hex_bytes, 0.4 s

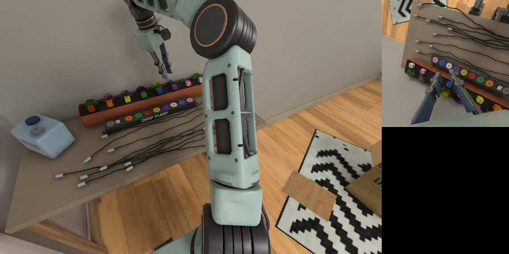R -99 336 646, 21 96 16, -44 24 -87, 24. Base. Camera 1348, 0 71 70, 100 0 0

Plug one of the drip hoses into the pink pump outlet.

9335DCA4B8F9A1A517D40800800800
